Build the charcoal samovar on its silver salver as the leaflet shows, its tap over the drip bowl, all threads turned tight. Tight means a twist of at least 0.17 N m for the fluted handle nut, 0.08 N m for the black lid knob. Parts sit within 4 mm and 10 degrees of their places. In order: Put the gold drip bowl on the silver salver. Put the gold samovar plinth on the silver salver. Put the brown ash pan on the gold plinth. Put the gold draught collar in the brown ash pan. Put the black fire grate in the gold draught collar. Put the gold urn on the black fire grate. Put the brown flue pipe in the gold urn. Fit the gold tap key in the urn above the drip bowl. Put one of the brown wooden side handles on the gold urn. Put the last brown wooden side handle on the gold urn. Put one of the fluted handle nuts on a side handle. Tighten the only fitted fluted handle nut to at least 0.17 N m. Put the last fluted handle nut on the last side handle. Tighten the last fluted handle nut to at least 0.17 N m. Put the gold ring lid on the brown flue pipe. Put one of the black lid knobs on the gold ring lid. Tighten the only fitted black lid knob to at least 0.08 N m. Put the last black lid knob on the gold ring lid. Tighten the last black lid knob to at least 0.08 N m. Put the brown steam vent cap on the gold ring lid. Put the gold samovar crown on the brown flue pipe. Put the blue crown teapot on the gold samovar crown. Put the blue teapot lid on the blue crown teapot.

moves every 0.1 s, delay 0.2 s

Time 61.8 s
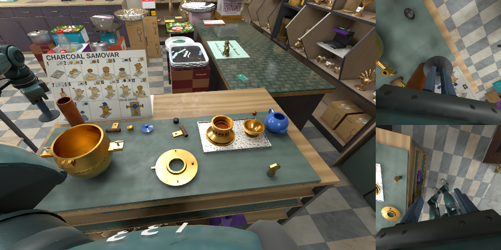C544 R597566271500600500554500416072e631523205 L369606372500600500421500561013e386549299 E523544

L519460500500504499500
L532469500500507500500
L543480500500509500500
L550494500499510500500
L553503501499511499500
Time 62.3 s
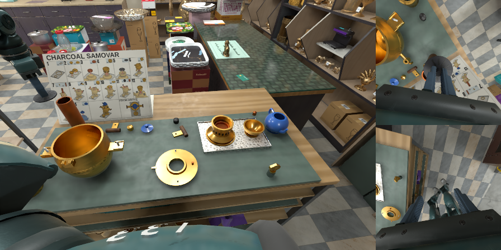C544 R597566271500600500554500416072e631523205 L380586372499600500427499568013e386545298 E523544

L553508501500512499500
L554509500500512499500
L554509500500512499500e508505511
L554509500500511500500e511504514
L554508500500511500500
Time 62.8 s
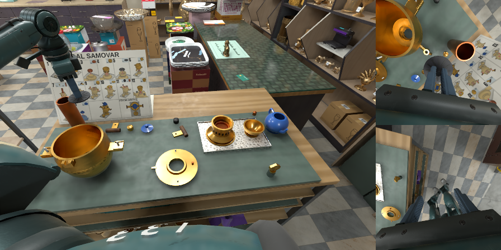C544 R597566271500600500554500416072e631523205 L410588372500600500443500582013e388547301 E523544

L554508500500512499500
L554508500500512499500
L553509500500511500500
L553509500500511500500
L553508500500511500500
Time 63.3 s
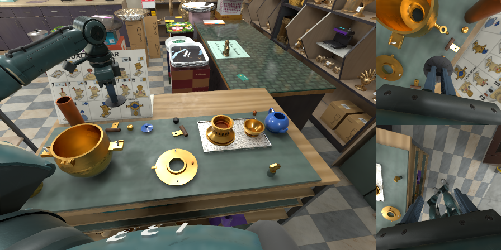C544 R597565271500600500554500416072e631522205 L439592372500600500463500593013e396551311 E523544

L553508500500512500500e530507520
L553508500500512500500e531503519
L554508500501512499500
L554508500501511499500
L553509500500511500500
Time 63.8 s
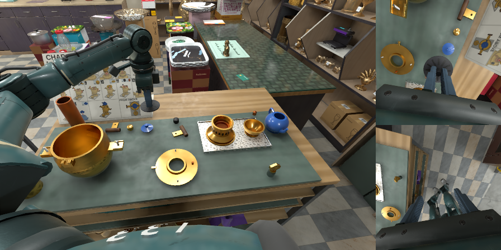C544 R597565271500600500554500416072e631522205 L469597372499600500484500599013e412555322 E523544

L553509500500512500500
L554508500500512500500
L553508500501511500500
L553508499501511500500
L553508500500512500500
